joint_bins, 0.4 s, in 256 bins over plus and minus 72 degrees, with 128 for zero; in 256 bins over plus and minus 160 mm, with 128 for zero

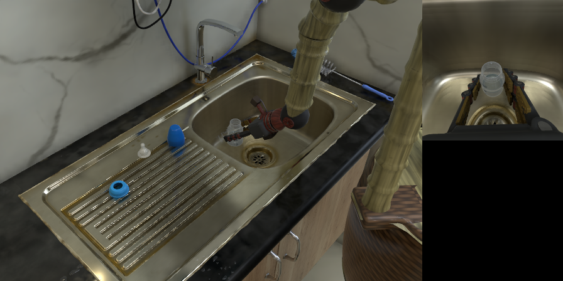R joints -29 51 52 69 157 44 4, 588 394 699, 50 59 -64, 76 -65 0, 50. Torso joints 307. Camera -483 479 1611, 75 0 -66, -2 -100 -2

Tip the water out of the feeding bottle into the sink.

129 114 130 138 126 126 122 69 128
